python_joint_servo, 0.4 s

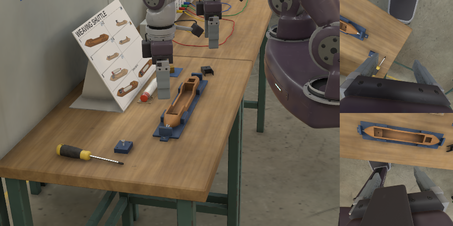R joints 44 6 21 128 0 25 -44, 252 -375 248, 0 0 -100, 0 -100 0, 94. L joints -30 31 6 102 0 41 30, 413 -16 255, 0 0 -100, 0 100 0, 94. Torso joints 876. Base. Camera 448 1254 793, -4 -90 -43, -100 5 -3
right.servo_j([0.776, 0.110, 0.366, 2.226, 0.000, 0.440, -0.775])
right.gripper.move(0.094)
left.servo_j([-0.531, 0.541, 0.105, 1.782, 0.000, 0.715, 0.531])
left.gripper.move(0.094)
torso.move(0.876)
base.move(0.000, 0.000, 0.000)

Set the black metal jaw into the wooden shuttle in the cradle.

right.servo_j([0.776, 0.110, 0.366, 2.226, 0.001, 0.440, -0.776])
left.servo_j([-0.531, 0.541, 0.105, 1.781, -0.001, 0.716, 0.531])
base.move(-0.011, -0.103, -0.038)
